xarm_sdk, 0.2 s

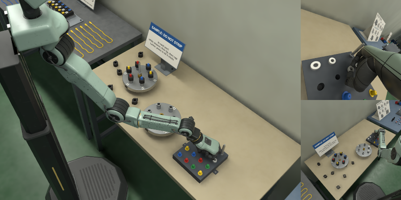R 650 -418 906, 2 -1 -100, 81 -59 2, 7, tips 22 37 128, 24 73 130, 8 52 85, -13 48 75. Base. Camera 41 -1093 2328, 25 60 -75, 92 -39 0
arm.set_servo_cartesian([649.7, -417.5, 905.9, 178.8, -0.1, 53.9])
arm.set_gripper_position(49)
arm.move_thumb(22.3, 36.7, 127.8)
arm.move_index(24.2, 73.0, 129.8)
arm.move_middle(8.1, 51.8, 84.7)
arm.move_ring(-13.3, 48.5, 74.8)
base.move(0.0, 0.0, 0.0)

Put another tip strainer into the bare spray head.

arm.set_servo_cartesian([648.1, -410.9, 938.1, 178.9, -0.1, 53.9])
arm.set_gripper_position(0)
arm.move_thumb(23.1, 41.6, 126.0)
arm.move_index(25.0, 67.8, 127.9)
arm.move_middle(8.1, 51.7, 80.7)
arm.move_ring(-13.3, 49.0, 71.9)
